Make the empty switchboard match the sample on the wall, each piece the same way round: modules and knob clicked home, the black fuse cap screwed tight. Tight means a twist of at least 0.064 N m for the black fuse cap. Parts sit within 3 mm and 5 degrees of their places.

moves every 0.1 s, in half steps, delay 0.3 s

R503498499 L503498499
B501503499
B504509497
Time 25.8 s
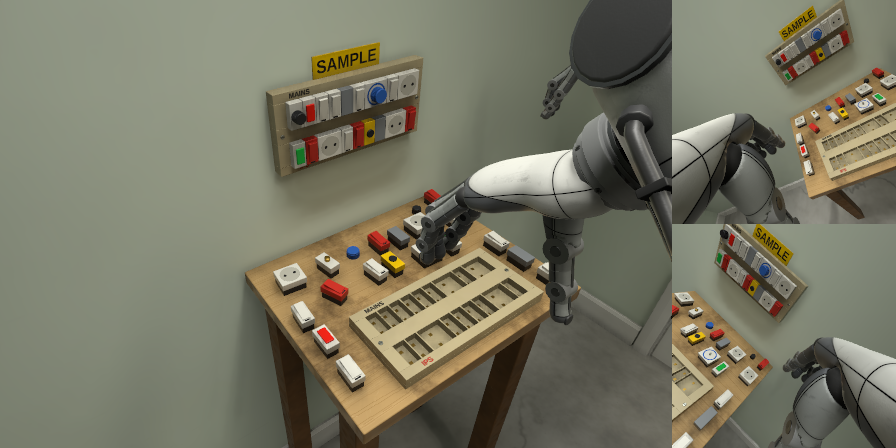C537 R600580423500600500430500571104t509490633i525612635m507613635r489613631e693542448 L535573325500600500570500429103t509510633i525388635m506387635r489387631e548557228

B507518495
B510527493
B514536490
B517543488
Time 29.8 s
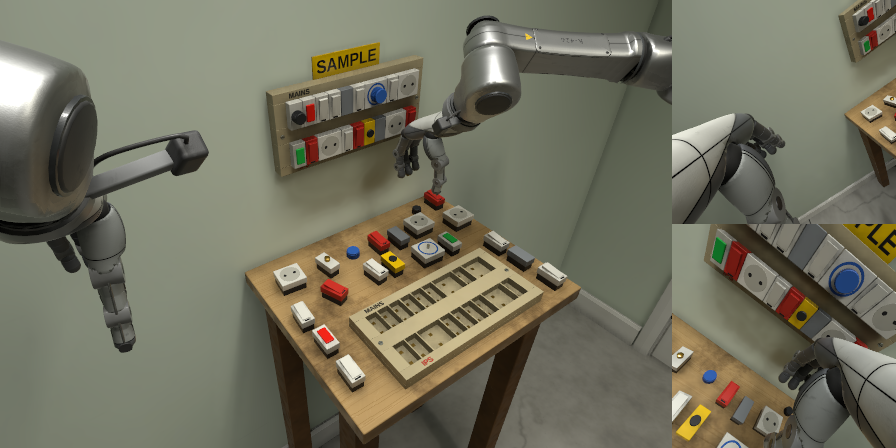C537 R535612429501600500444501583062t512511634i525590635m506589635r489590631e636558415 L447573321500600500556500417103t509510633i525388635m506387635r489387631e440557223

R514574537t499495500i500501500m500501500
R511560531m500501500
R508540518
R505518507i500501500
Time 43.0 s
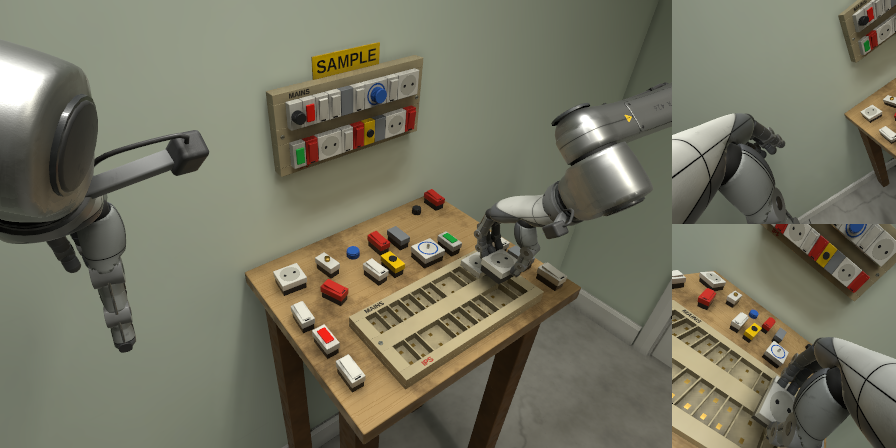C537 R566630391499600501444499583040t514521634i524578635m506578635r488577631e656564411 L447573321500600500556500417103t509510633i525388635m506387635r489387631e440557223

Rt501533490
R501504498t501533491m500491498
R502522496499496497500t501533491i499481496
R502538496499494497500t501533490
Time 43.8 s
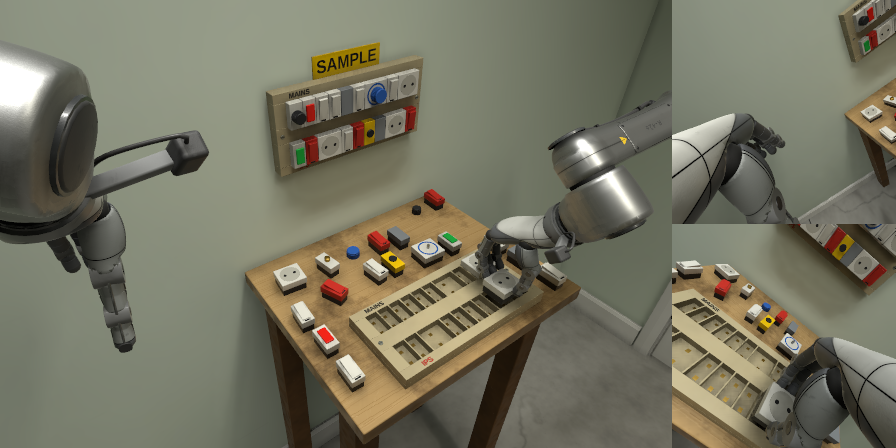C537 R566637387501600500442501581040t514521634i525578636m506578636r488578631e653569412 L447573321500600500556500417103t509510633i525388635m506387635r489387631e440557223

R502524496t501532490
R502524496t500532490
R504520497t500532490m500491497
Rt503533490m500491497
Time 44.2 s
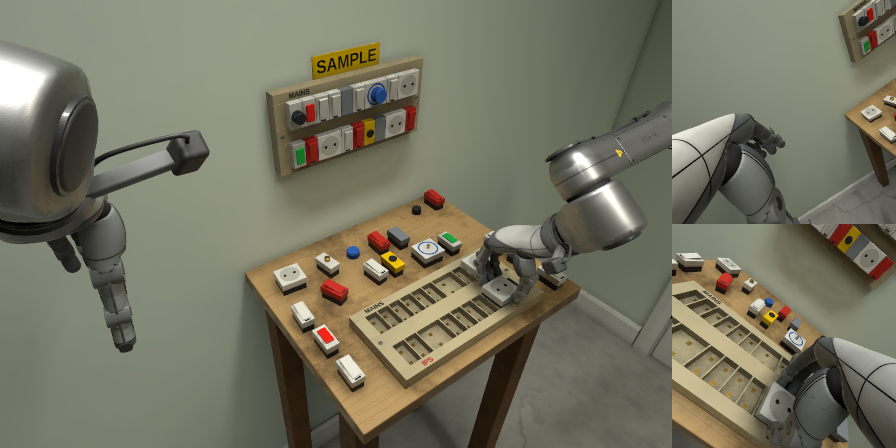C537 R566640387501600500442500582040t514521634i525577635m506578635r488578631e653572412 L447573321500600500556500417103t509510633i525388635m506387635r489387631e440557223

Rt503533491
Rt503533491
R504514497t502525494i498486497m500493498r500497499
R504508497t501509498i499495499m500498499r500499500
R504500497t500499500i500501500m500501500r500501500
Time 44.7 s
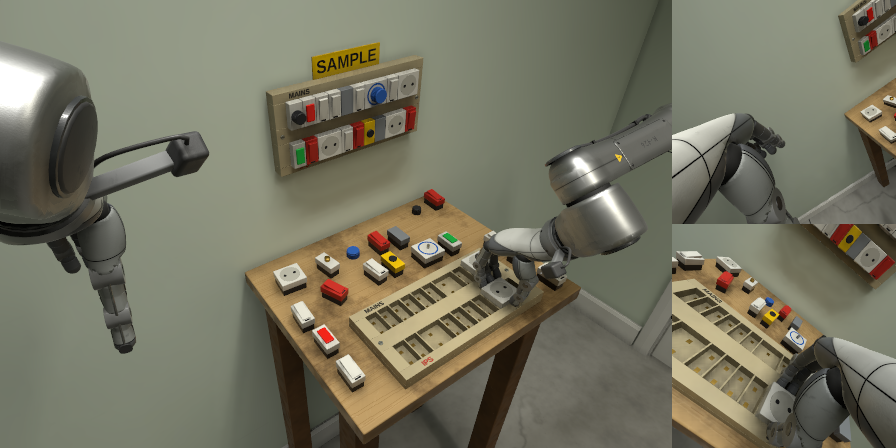C537 R566641387500600501442500582040t514521634i525577635m506577635r488577631e653573412 L447573321500600500556500417103t509510633i525388635m506387635r489387631e440557224

R504498497
R503496499m500501500r500501500
R500476500t500500499i500501500m500501500r500501500
R493458510500502500500t500498500i500503500m500503500r500503500
R470456538500504500500t499495500i500507500m500506500r500507500
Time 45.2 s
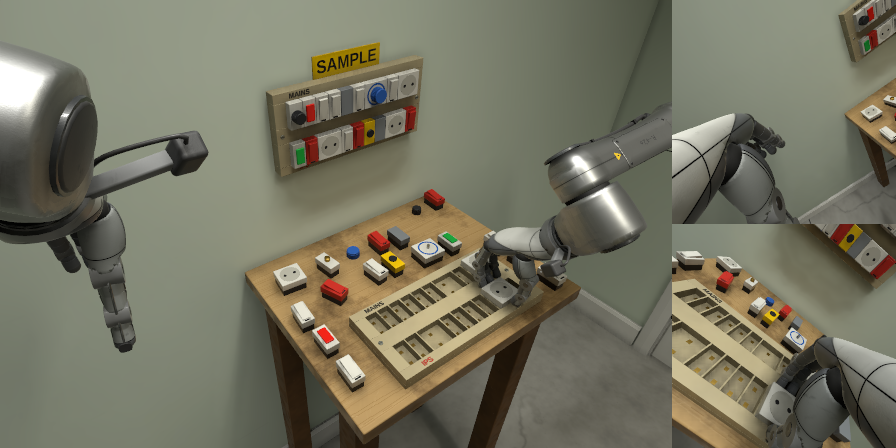C537 R566641387501600500442500582044t513519634i525579635m506579635r488579631e653573412 L446573321500600500556500417103t509510633i525388635m506387635r489387631e440557224

R446468566500506500500t499494501i500508500m500508500r500509500
R434482580
R432494584501504503500t500499500
R432506584501506503500
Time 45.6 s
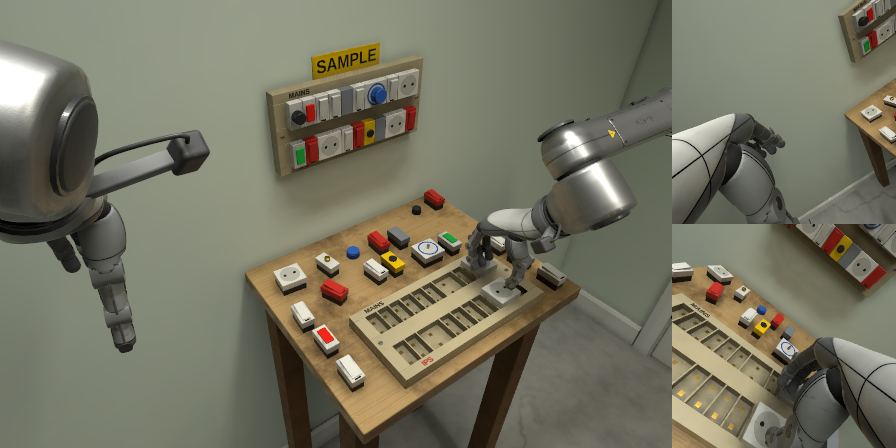C537 R561634393501600500444501583052t513516633i525584635m506584635r488584631e652569412 L447573321500600500556500417103t509510633i525388635m506387635r489387631e440557223

R437514580
R451518562503504504500
R468516542503504504500
R485510519
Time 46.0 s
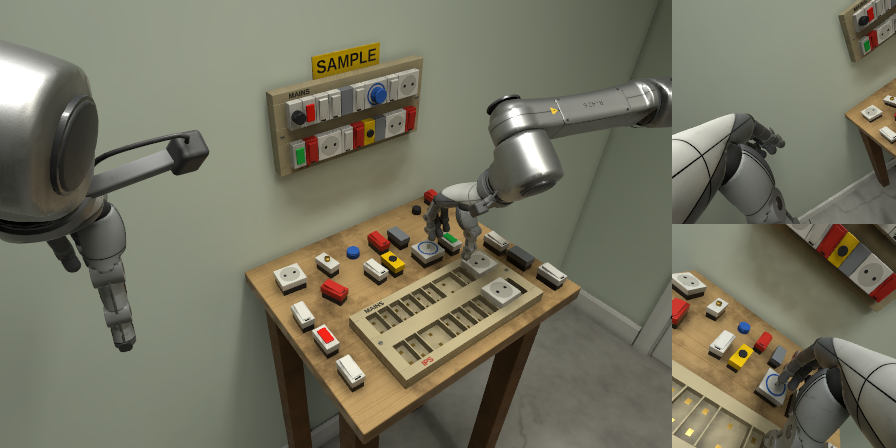C537 R546634411501600499447502585058t513514634i525588635m506588635r488589631e644569414 L447573321500600500556500417103t509510633i525388635m506387635r489387631e440557223

hold
hold
hold
R502522501t500503500i500498500m500499500r500498500
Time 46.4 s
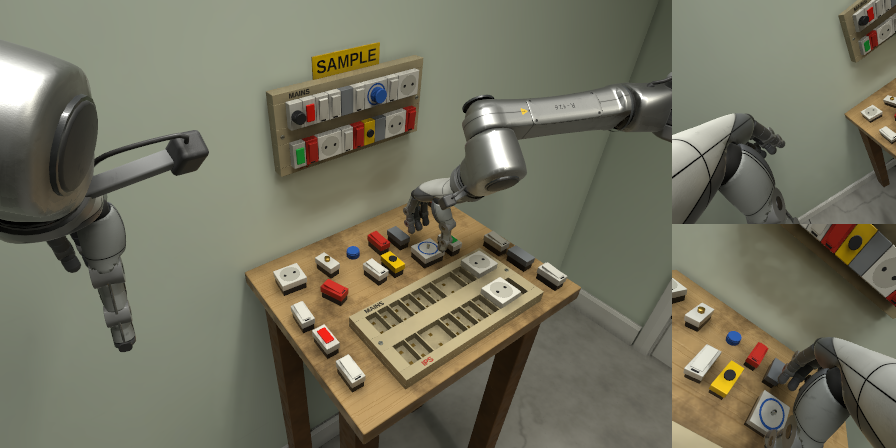C537 R540637419500600499448501586058t513514634i525588635m506588635r488589631e638572415 L447573321500600500556500417103t509510633i525388635m506387635r489387631e440557223

R502542501t501506500i500495500m500495500r500495500
R502536501
R503518499t501504500i500495500m500495500r500495500
Rt500499500i500495500m500496500r500495500
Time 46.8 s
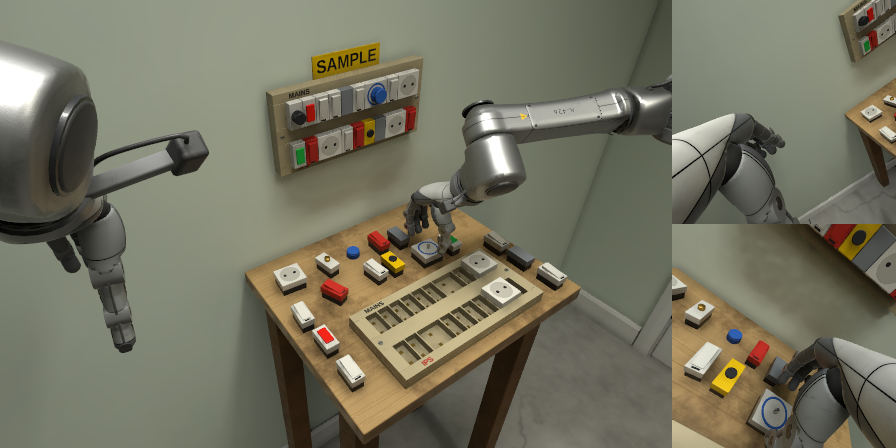C537 R540640419500600500449500586056t513515634i525587635m506587635r488588631e638573415 L447573321500600500556500417103t509510633i525388635m506387635r489387631e440557223

Ri500495500m500496500r500495500
Ri500495500m500496500r500495500
Ri500495500m500496500r500495500
R503496499i500494500m500496500r500495500
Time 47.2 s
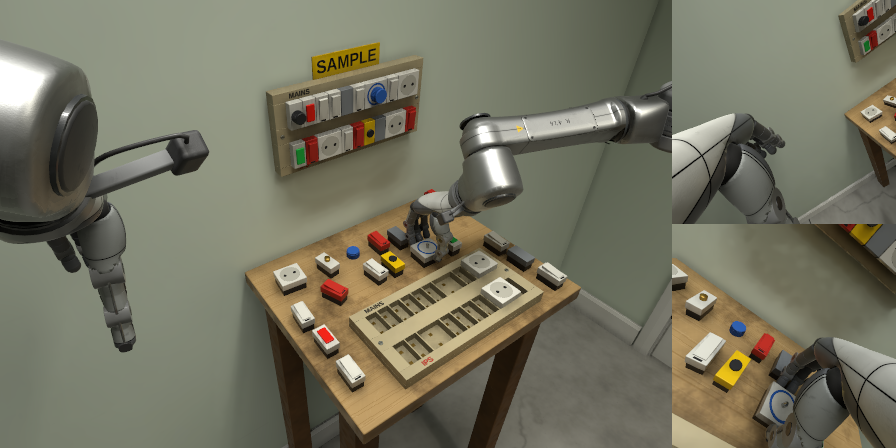C537 R540644419500600500449500586046t513519634i525580635m506581635r488581631e638576415 L447573321500600500556500417103t509510633i525388635m506387635r489387631e440557223

R503488499i499500500m500496500r500495500
R502466496500498500500m500495500r500501500
R504444488m500499500
R510430465500496500500t501514499i500491498m500498499r500498499
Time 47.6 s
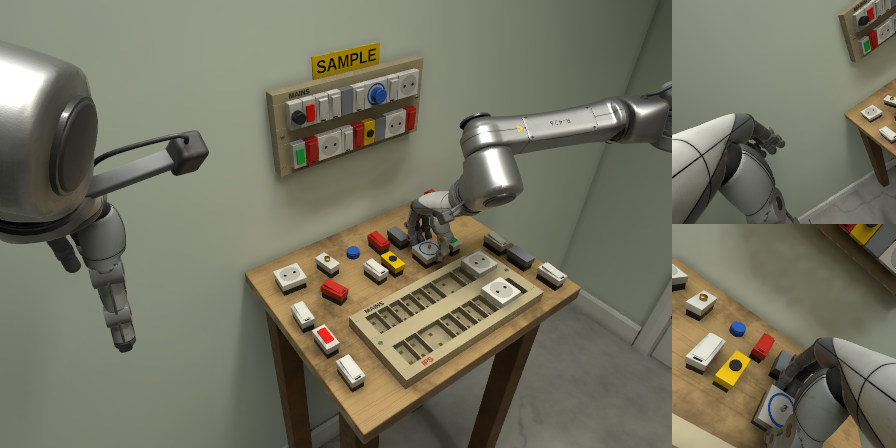C537 R540643419500600500449500586044t513515634i525575636m506576635r488575631e638576415 L447573321500600500556500417103t509510633i525388635m506387635r489387631e440557223

R517432439t502527495i499484496m500494497
R523460419500496500500t503535491i499480494m500490496r500495499
R525492411t503534492
R519512426498498499500t503534491i498480494m499489496
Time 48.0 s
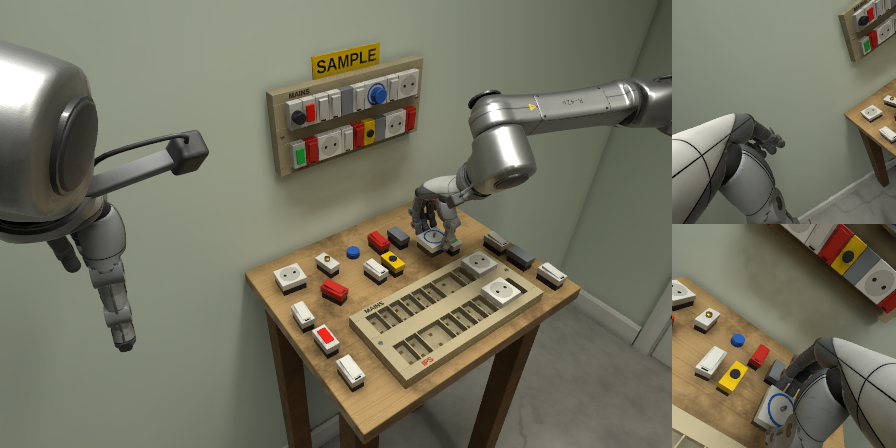C537 R541631414500600500447500585042t513517634i525575635m506575635r488576631e639570415 L447573321500600500556500417103t509510633i525388635m506387635r489387631e440557223

R514518449498496499500t503534491m499489497
R508512472t503534491
R505504491t503534491
Rt503534491
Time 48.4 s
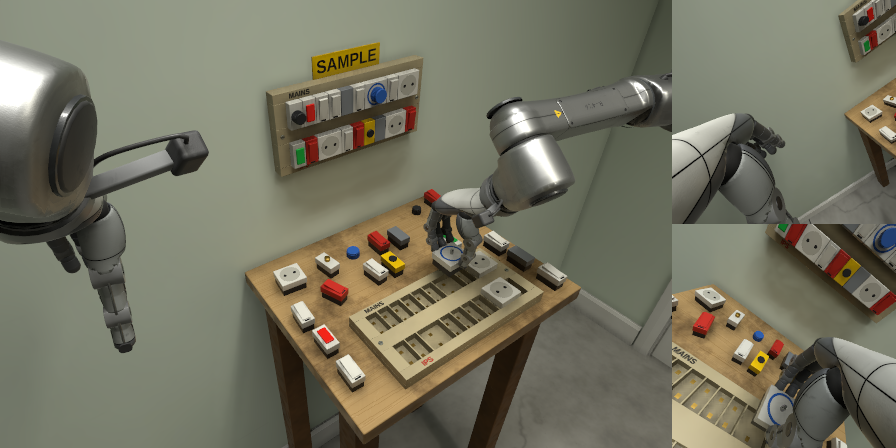C537 R545630396499600500444499583040t513518634i525574635m506575635r488575631e637569415 L446573321500600500556500417103t509510633i525388635m506387635r489387631e440557223

Rt503534491
R503502499t503534491
R502518501498502504500t503534491
R503536504496502507500t503534491
R503536504t503534491
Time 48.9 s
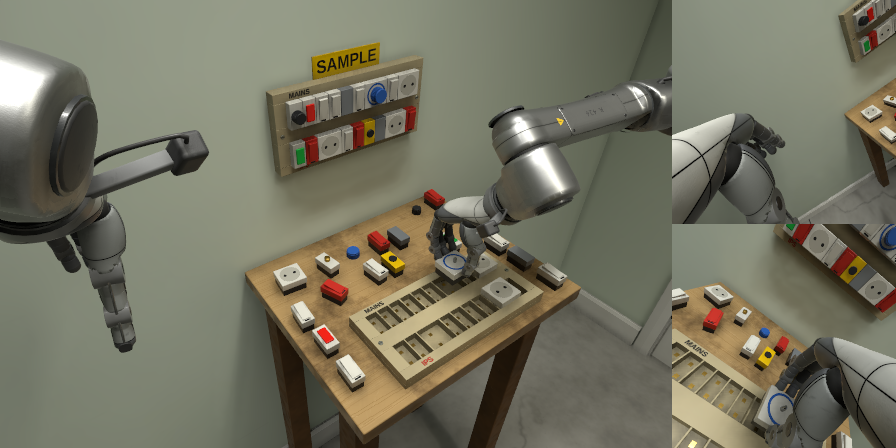C537 R546631395500600500444500583040t513518634i525574635m506575635r488575631e637569415 L447573321500600500556500417103t509510633i525388635m506387635r489387631e440557223

R502526501500500504500t503534491
R501522498t503534491
R503522499t503534491
R503524499t502534491
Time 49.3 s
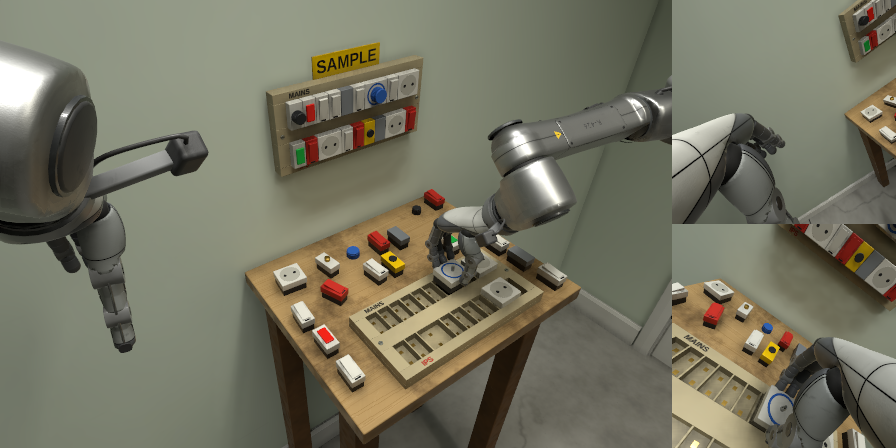C537 R546637396497600498445500583040t513518634i525574635m506575635r488575631e639573415 L447573321500600500556500417103t509510633i525388635m506387635r489387631e440557223

R503526499t502534491
R503522499t502534491
Rt503535491m500491497
Rt503535491
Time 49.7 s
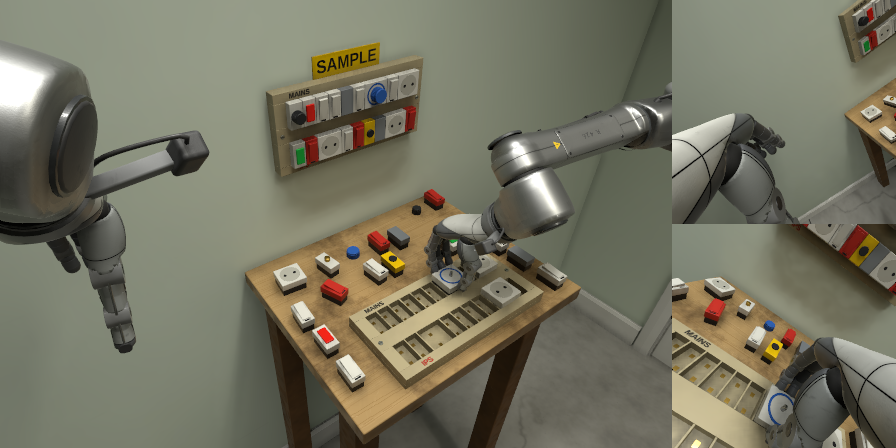C537 R545640396495600498445499583040t513518634i525574635m506574635r488575631e639576415 L447573321500600500556500417103t509510633i525388635m506387635r489387631e440557223

Rt503535491
Rt502527494i499485496m500493498r500497500
R503508499t501509499i500495499m500498499r500499500
R503500499t500499500i500501500m500501500r500501500
R504500497
R503496499i500501500m500501500r500501500
R496480500t500500499i500501500m500501500r500501500
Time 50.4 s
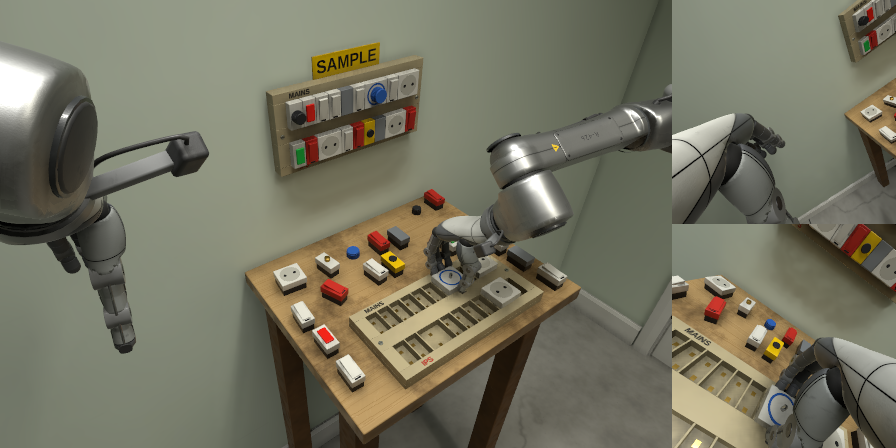C537 R545641396496600498445499583041t513517634i525574635m506575635r488575631e639576415 L447573321500600500556500417103t509510633i525388635m506387635r489387631e440557224

R481466501500502500500t500498500i500503500m500503500r500503500
R449462502501504498500t499496500i500508500m500508500r500509500
R418464504t499495500i500511500m500511500r500511500
R404476505501502498500t500498500
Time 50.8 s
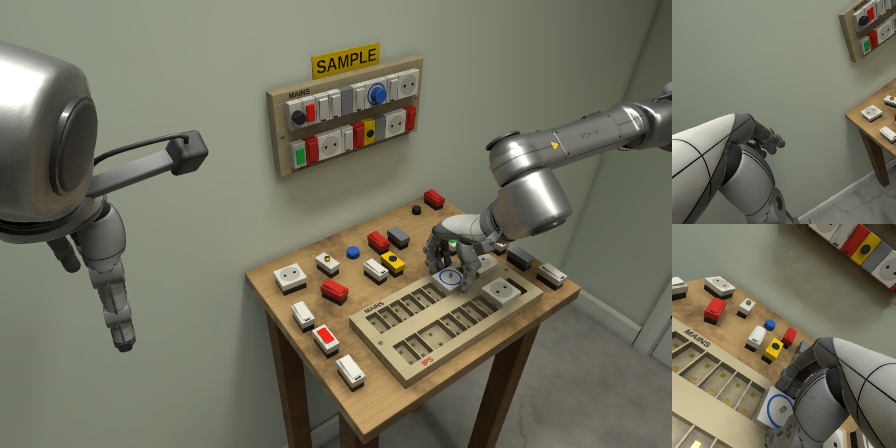C537 R545640396496600498445499583045t513514634i525576635m506576635r488576631e638575415 L447573321500600500556500417103t509510633i525388635m506387635r489387631e440557223

R403488507t500501500i500505500r500504500
R403494507500502500500t500502500
R401496506502502501500t500502500
R401498506502504501500
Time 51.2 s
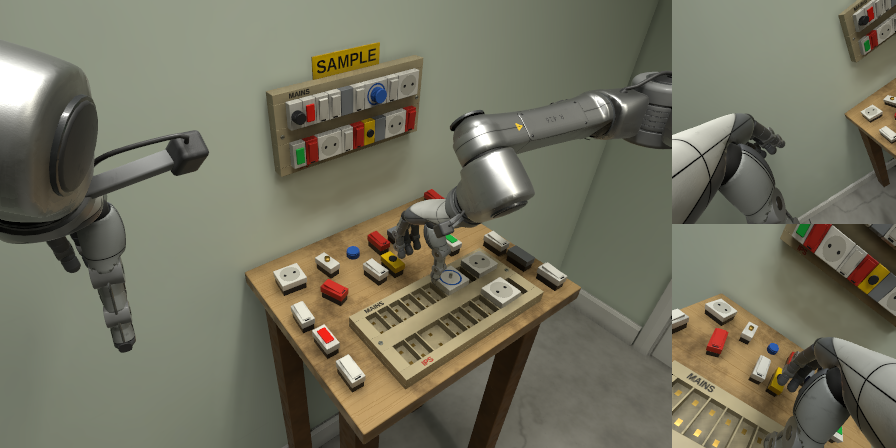C537 R529633397497600498447500585060t512511634i525586635m507587635r488587631e622573415 L446573321500600500556500417103t509510633i525388635m506387635r489387631e440557223

R400498508502504501500
R402498509
R403502507502502501500
R403508507504502502500
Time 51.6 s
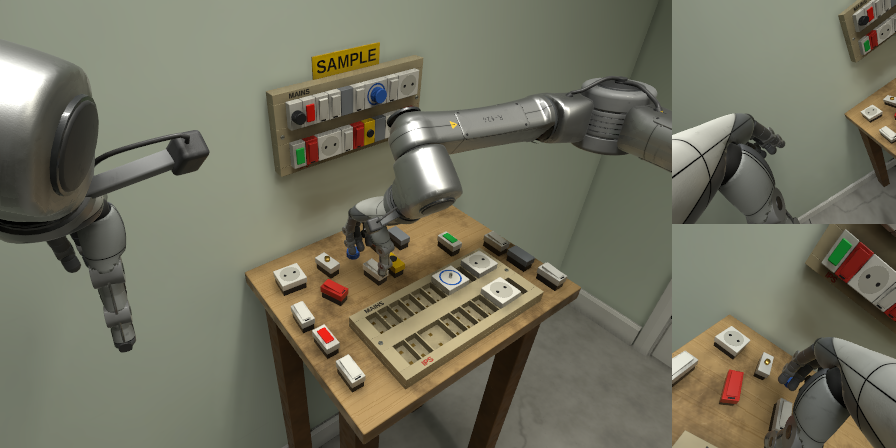C537 R507632399499600498449501586059t512513634i525588635m507588635r488588631e602574412 L447573321500600500556500417103t509510633i525388635m506387635r489387631e440557223

R408516507504502502500
R428516507504502502500
R454514505502502501500
R478508502
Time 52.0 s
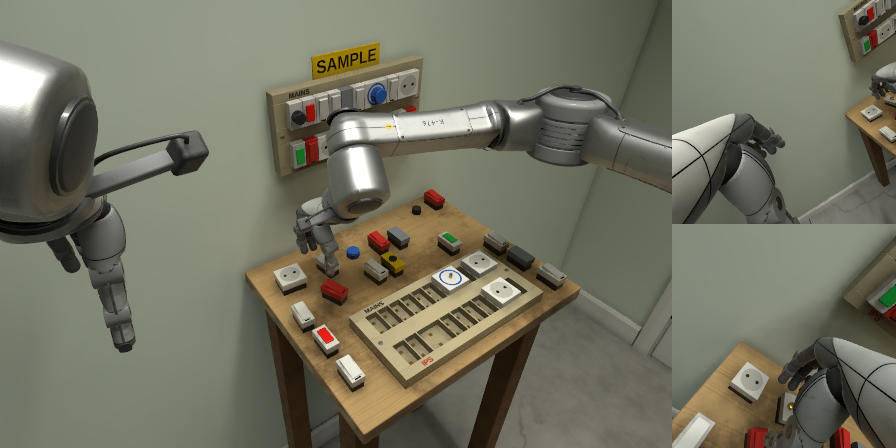C537 R485633400500600499450501587059t512513634i525588635m507588635r488588631e582574404 L447573321500600500556500417103t509510633i525388635m506387635r489387631e440557223

hold
hold
hold
R501522503t500502500i500498500m500499500r500498500
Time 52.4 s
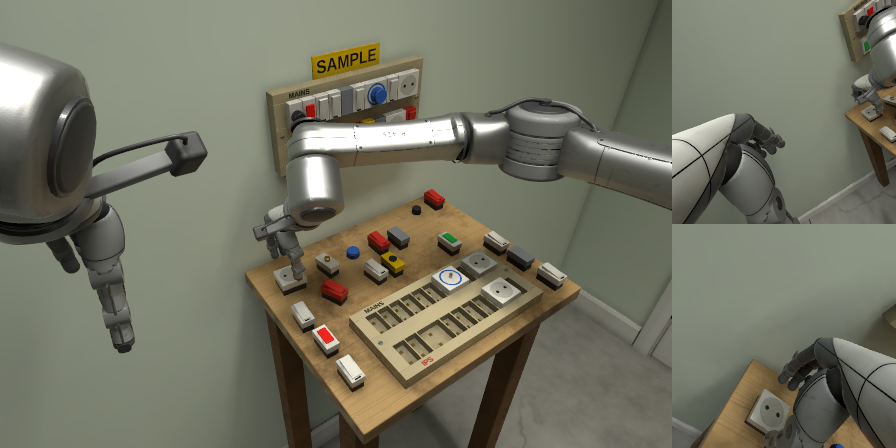C537 R473636401501600499451501587059t512513634i525588635m507588635r488588631e572576397 L446573321500600500556500417103t509510633i525388635m506387635r489387631e440557224

R501542503502502501500t501505500i500495500m500496500r500495500
R502534501i500495500
R504516502t501505500i500495500m500496500r500495500e500522496
Rt501504500i500495500m500496500r500495500e499514497
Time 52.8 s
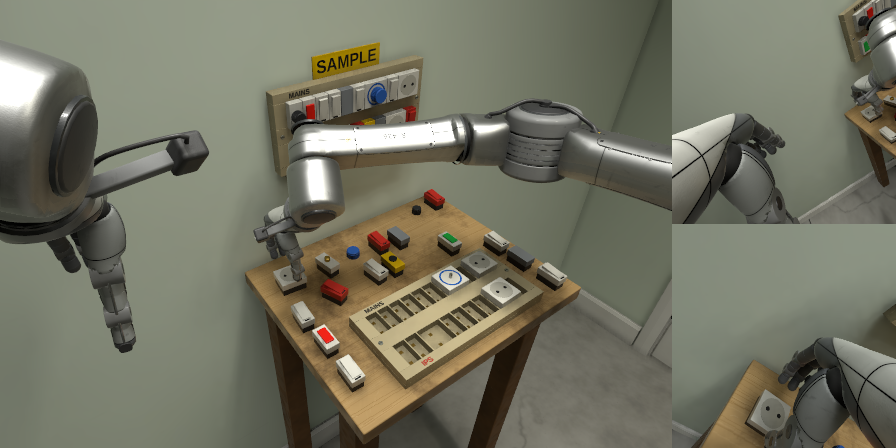C537 R473638402500600500451500587058t513513634i525588635m507588635r488588631e572577397 L447573321500600500556500417103t509510633i525388635m506387635r489387631e440557223

Ri500495500m500496500r500495500
Rt501503500i500495500m500496500r500495500
Rt500499500i500501500m500496500r500499500
R503494499i500501500m500496500r500501500
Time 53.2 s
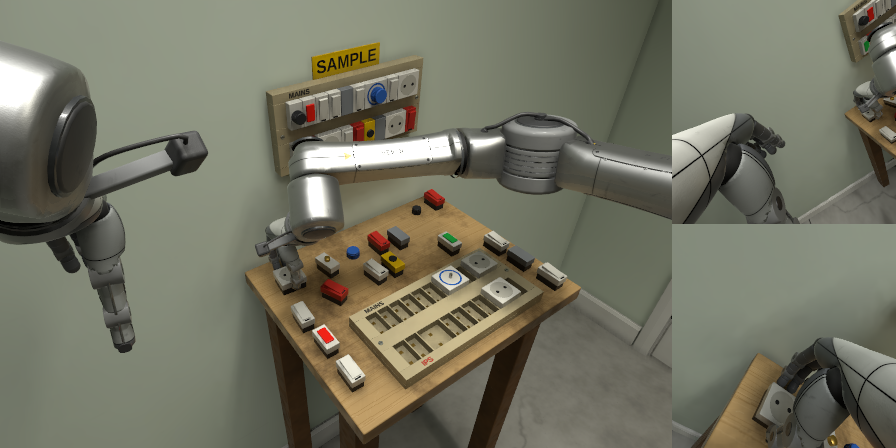C537 R473644402500600500452500588046t513519634i525581635m506583635r488581631e571580396 L447573321500600500556500417103t509510633i525388635m506387635r489387631e440557224

R503486499t500501500i500499500m500501500r501500500
R506466497500498500500t501514498i499492498m500498499r500498500
R515446492t502526495i499485497m500495499r500497499
R538436480500498500500t503534491i498482496m500491498r500495499
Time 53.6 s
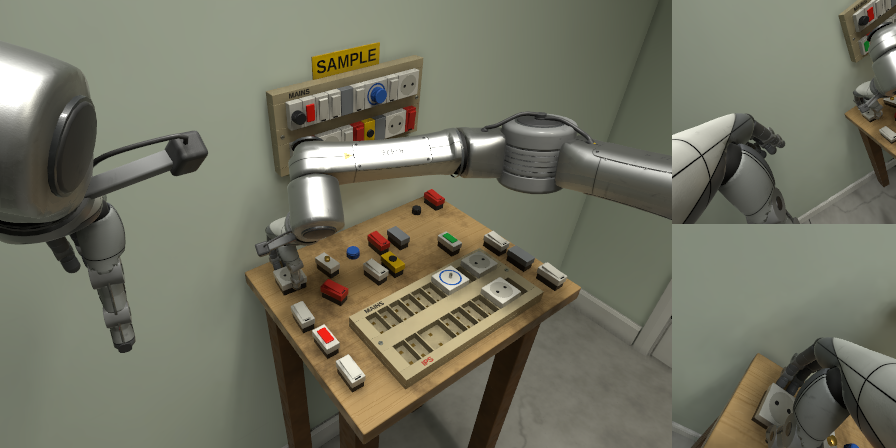C537 R473643402500600500452500588045t513518634i525580635m506578635r488579631e571580396 L446573321500600500556500417103t509510633i525388635m506387635r489387631e440557224

R562438465500496500500t503532491m500491497
R579454454t503532491i498480495m500489497
R588472450498498499500t503532491r500495499e554488531
R594488448497498496500t503532490e553500528
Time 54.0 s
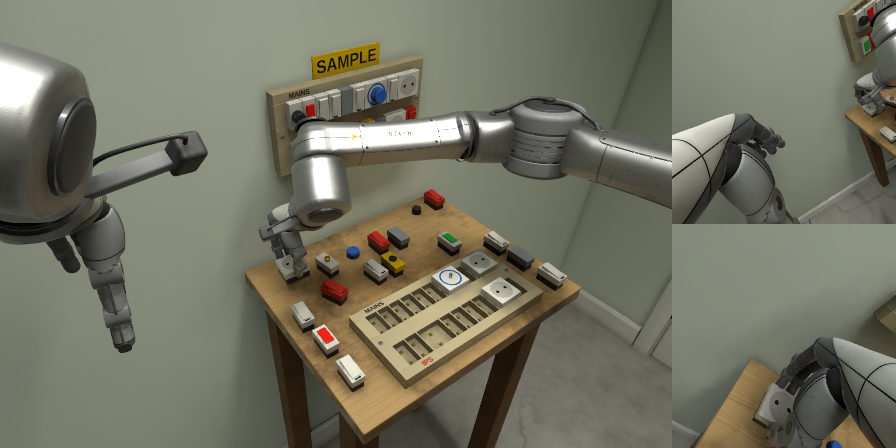C537 R476634400499600501451499587041t514521634i525578635m507578635r489578631e575574399 L446573321500600500556500417103t509510633i525388635m506387635r489387631e440557224

R594496448497496496500t503533490i499481495e549502522 Le498504504
R593498445499496497500t503533490m499490497e546500520
R593498445t503533490e542500518
R595504446499498497500t503533490
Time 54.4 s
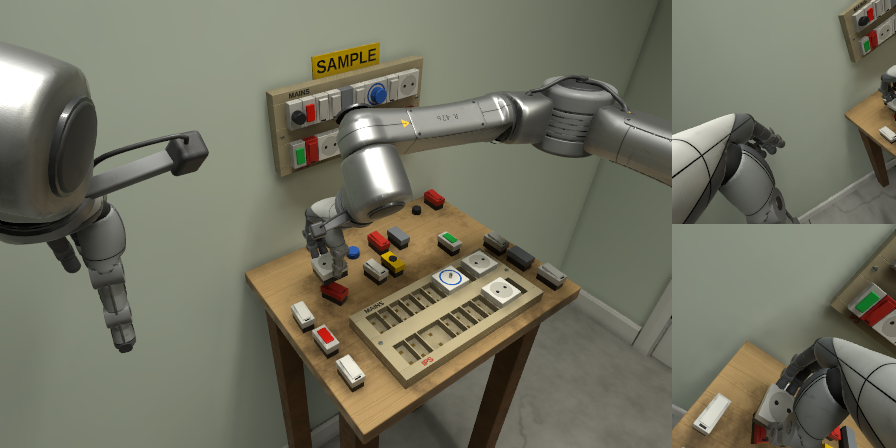C537 R494627390499600501449499586040t514521634i524577635m507578635r489578631e587571406 L447573321500600500556500417103t509510633i525388635m506387635r489387631e440558224

R593504445497496496500t502533490
R592510447497496496500t502533490
R588518450t502533490
R570520458499498497500t502533490
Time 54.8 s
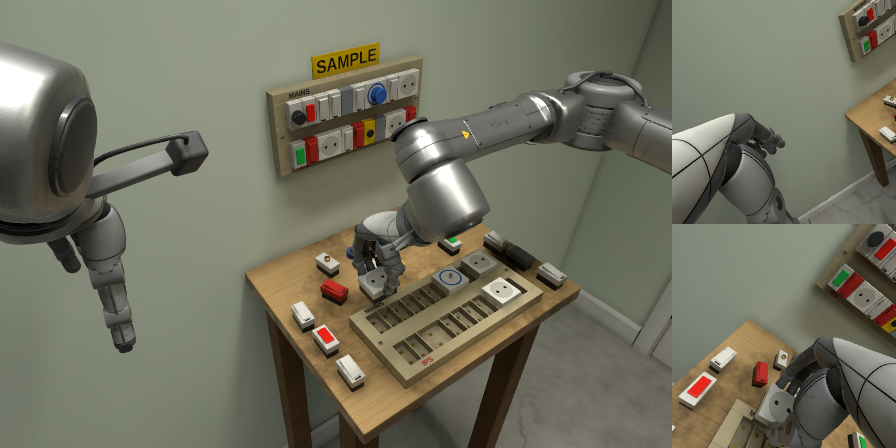C537 R514627378498600501447498585040t514521634i525577635m506578635r489578631e597571410 L447573321500600500556500417103t509510633i525388635m506387635r489387631e440558224

R549516472t502533490e508502502
R525508486499498497500t502533490e505494503
R510502494t502533490
Rt502533490
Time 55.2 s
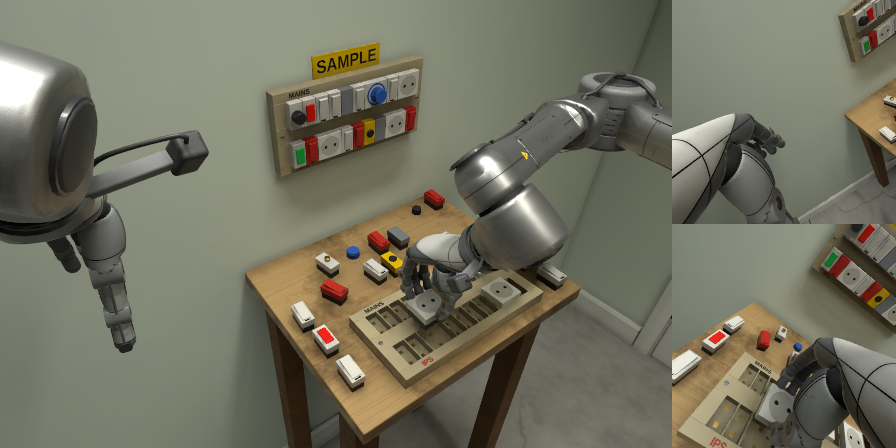C537 R532630368499600501445499584040t514521634i525577635m506578635r489578631e603572412 L447573321500600500556500417103t509510633i525388635m506387635r489387631e440558224

Rt502533490
Rt502533490
R503502499498500504500t502533490
R504504500496500507500t502533490
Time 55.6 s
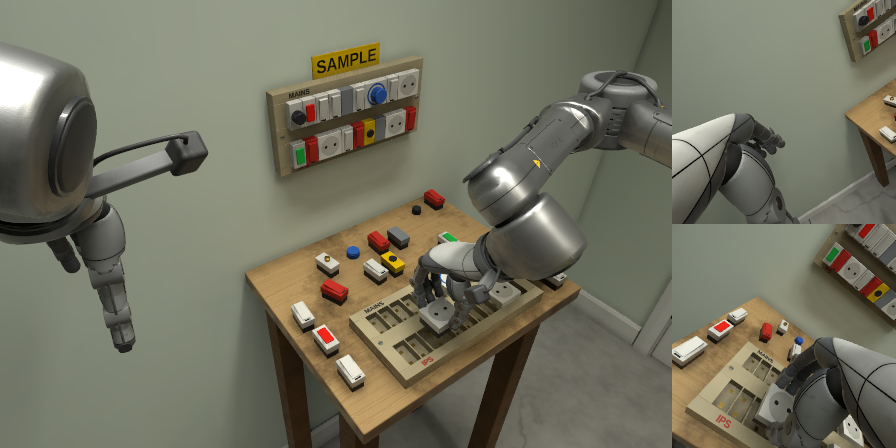C537 R535631366500600500444500583040t514521634i525577635m506578635r489578631e603571412 L446573321500600500556500417103t509510633i525388635m506387635r489387631e440558224

R504506500495500509500t502533490
R505508498495500509500t502533490
R504516500t502533490
R503526499t502533490m500490497
